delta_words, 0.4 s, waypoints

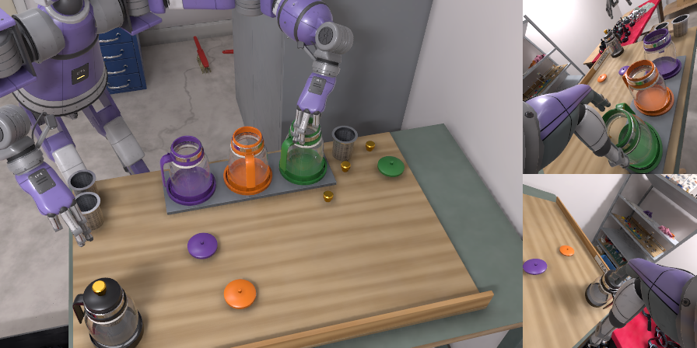R -383 876 669, 0 100 0, 68 0 -73, 96, tips 15 -10 124, 24 104 125, 6 104 125, -10 40 66. L 112 946 1024, 0 100 1, 42 -1 91, 94, tips 16 6 124, 23 -103 125, 6 -102 125, -10 -41 63. Base. Camera 1125, 0 74 67, 100 0 0

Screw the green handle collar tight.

R right 0t500500500i500500500m500500500r500500500 L left 1 down 5 tipnear 1 ccw 26 close 5t499499500i501505500m501503500r500501503 B500500500
